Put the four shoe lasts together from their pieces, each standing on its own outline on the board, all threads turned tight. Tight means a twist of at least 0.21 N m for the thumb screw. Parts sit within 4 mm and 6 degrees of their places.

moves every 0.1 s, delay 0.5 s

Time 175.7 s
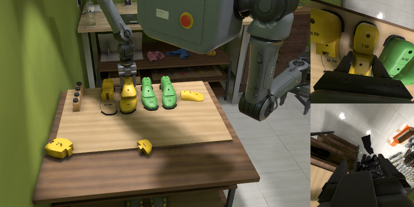C533 R653684515500600500572500430094e585636455 L465704604500600499599500517057e435565599

L499501501
L499502502
L499504502
L500507501501500500500
L500509499
L500509499
L500505500
hold
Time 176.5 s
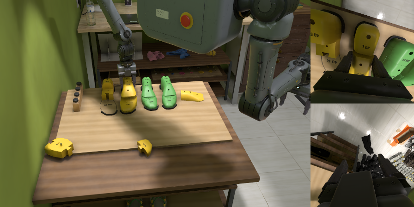C533 R653684515500600500572500430094e585636455 L465705604500600499599500517057e435565599

hold
L501502500500500500537
hold
hold
hold
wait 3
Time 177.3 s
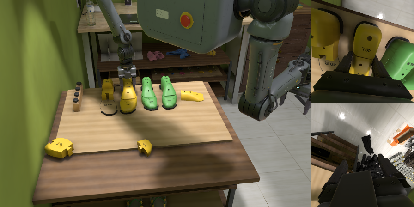C533 R653684515500600500572500430094e585636455 L465708604500600500599500517057e436568599

hold
L500494500
L500483500
L496473495500494501500
L490467486501484502500
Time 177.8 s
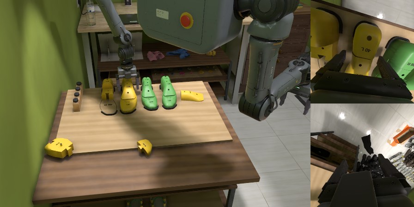C533 R653684515500600500572500430094e585637455 L465709604500600500599500517094e436569599

L483474472502472502500
L477490460502460502500
L473501452503453502500
L471504450505450503500
L471504449506449502500
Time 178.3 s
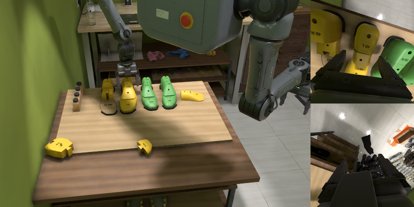C533 R653684515500600500572500430094e585636455 L464702603499600500598501520094e434563599

L471504449507449501500
L471504449507449501500
L471503449508450501500
L471504450509450500500
L470504450510450500500e499536488
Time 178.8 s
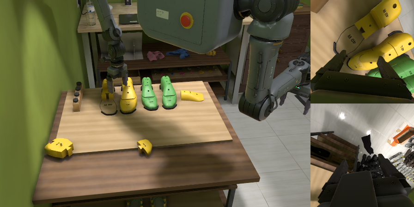C533 R653684515500600500572500430094e585637455 L451696582494600503557501582094e431555596

L471504450511450499500
L472504451512450498500
L470503449512450498500
L471503450513451498500
L471504450514451498500
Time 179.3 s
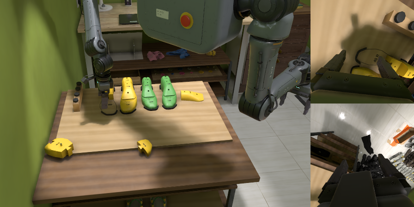C533 R653684515500600500572500430094e585637455 L433698551486599509456485589094e430571591

L471504450515451497500e493528454
L471503450516451496500e493523450
L472504450517452496500e492516447
L474503454515456496500e493510449
L478502462513464497500e495505457
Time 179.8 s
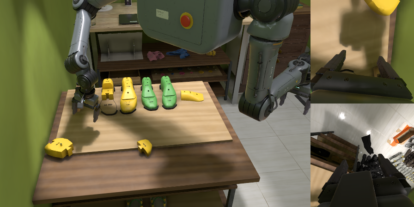C533 R653684515500600500572500430094e585637455 L418700526479597514405476520094e427588578

L484503475510475498500e497501468
L491505486505486499500e498499481
L495505495502494499500e498498492
hold
hold
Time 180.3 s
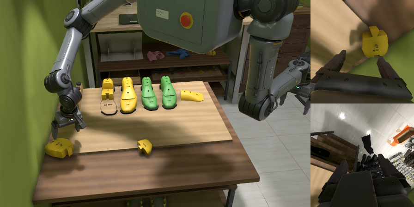C533 R653684514500600500572500430094e585637455 L402702499471594519427491432094e422598551

hold
hold
hold
hold
hold
